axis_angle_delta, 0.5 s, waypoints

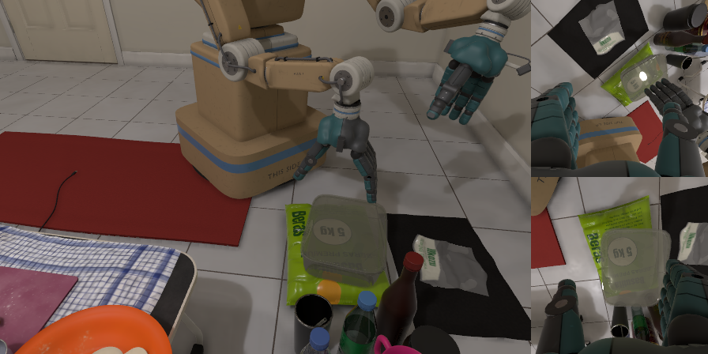R 596 -145 281, -1 -1 -100, 80 60 -1, 156, tips 0 -97 180, 43 93 183, 14 93 183, -14 93 183, -43 93 183. L 684 134 427, -11 -34 -93, 21 -93 31, 156, tips 0 97 180, 43 -93 183, 14 -93 183, -14 -93 183, -43 -93 183. Camera 1067 -721 788, -66 49 -57, 60 80 0

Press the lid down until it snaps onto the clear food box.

done
